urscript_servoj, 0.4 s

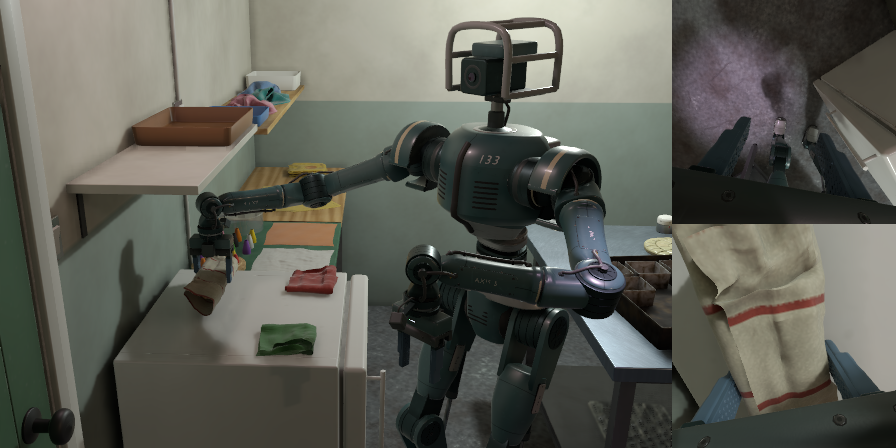R joints 49 51 -33 51 -123 91 -60, 502 -548 57, 0 0 -100, -73 68 0, 74. L joints 65 42 -66 96 72 -98 50, 483 215 123, 0 0 -100, 3 -100 0, 67. Torso joints 469. Base. Camera 1286 964 773, -59 -74 -32, -78 63 0
servoj([0.8507, 0.8928, -0.5737, 0.8853, -2.1423, 1.5814, -1.0484]) # right
rq_move(83) # right
servoj([1.1258, 0.7415, -1.1559, 1.6742, 1.2585, -1.7025, 0.8706]) # left
rq_move(100) # left
set_torso([0.469])
set_base([0.000, 0.000, 0.0000])

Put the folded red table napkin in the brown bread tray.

servoj([0.7763, 0.9409, -0.5363, 1.0267, -2.1130, 1.6168, -0.9780]) # right
rq_move(86) # right
set_base([0.000, 0.000, 0.0001])
